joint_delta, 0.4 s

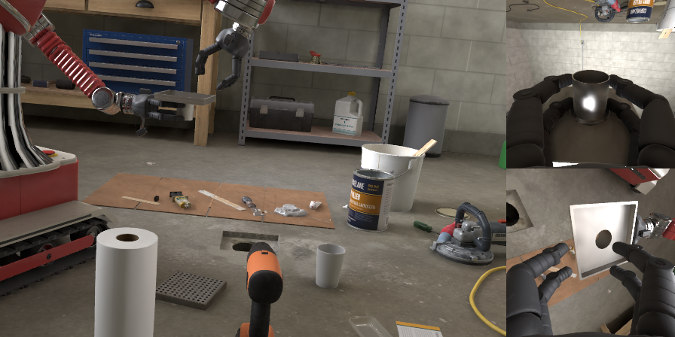R joints 74 61 -43 98 97 -89 -79, 571 -309 452, -14 46 -88, -26 84 48, 57, tips 19 -36 147, 18 36 147, -18 35 146, -18 -35 146. L joints 86 6 -115 72 -102 -35 73, 549 -234 351, 29 -96 -1, 96 29 -1, 41, tips 18 28 146, 18 -29 146, -18 -29 146, -18 28 146. Torso joints 17. Camera -736 -1122 549, 87 44 -22, 47 -88 9

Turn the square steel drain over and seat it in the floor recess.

R481474486459475515454485t500509500i500492500m500492501r500508501 L500501500501500500499485t500473490i500539482m500539482r500463484
